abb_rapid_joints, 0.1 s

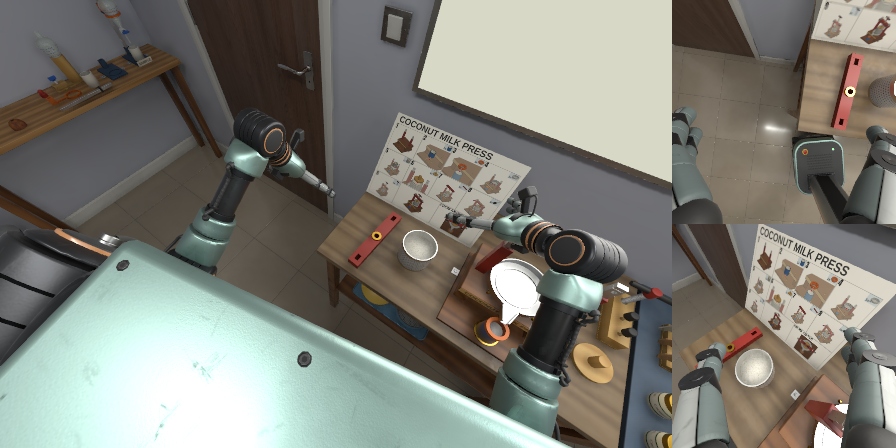R joints 6 2 119 27 -79 61, 568 -147 296, 66 41 -62, 56 -83 4, 126, tips 0 -75 146, 12 74 147, -12 74 147. L joints 9 24 120 28 -104 97, 501 300 263, 37 -7 -93, -12 -99 2, 126, tips 0 95 132, 12 -94 134, -12 -94 134. Torso joints 831. Base. Camera 116 29 798, 48 21 -85, 41 -91 0
T_ROB_R: MoveAbsJ [6.4,2.0,118.9,26.5,-79.1,61.5], vmax, fine, tool0;
T_ROB_R: g_MoveTo 126.1;
T_ROB_R: Set_thumb [0.0,-74.9,145.6];
T_ROB_R: Set_index [11.5,73.7,146.7];
T_ROB_R: Set_middle [-11.5,73.7,146.7];
T_ROB_L: MoveAbsJ [9.5,23.8,119.7,27.9,-104.3,96.8], vmax, fine, tool0;
T_ROB_L: g_MoveTo 126.1;
T_ROB_L: Set_thumb [0.0,94.9,132.1];
T_ROB_L: Set_index [11.5,-94.1,133.5];
T_ROB_L: Set_middle [-11.5,-93.7,133.7];
Set_torso [831.2];
Set_base [0.0,0.0,0.0];

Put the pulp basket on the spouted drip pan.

T_ROB_R: MoveAbsJ [2.1,-2.0,114.5,28.3,-73.9,52.0], vmax, fine, tool0;
T_ROB_R: Set_index [11.5,73.6,146.8];
T_ROB_R: Set_middle [-11.5,73.6,146.8];
T_ROB_L: MoveAbsJ [9.5,23.7,119.8,27.8,-104.3,96.7], vmax, fine, tool0;
T_ROB_L: Set_thumb [0.0,95.7,131.6];
T_ROB_L: Set_index [11.5,-94.1,133.4];
T_ROB_L: Set_middle [-11.5,-94.1,133.4];
Set_base [0.1,-0.2,0.0];
